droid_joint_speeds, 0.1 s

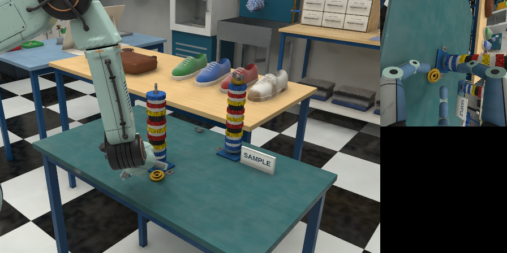R joints 51 51 114 86 62 -124, 401 -220 72, 66 50 -56, 74 -31 60, 57, tips 0 -37 137, 32 18 137, -31 18 137. Torso joints 279. Base. Camera -248 -930 612, 70 58 -41, 65 -76 2

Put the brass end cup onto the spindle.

[0.00, 0.00, 0.00, 0.00, 0.00, 0.00, 0.11, 0.000, -0.126, 0.003, 0.111, 0.067, 0.001, -0.102, 0.059, -0.005, 0.000, 0.000, 0.000, 0.00]
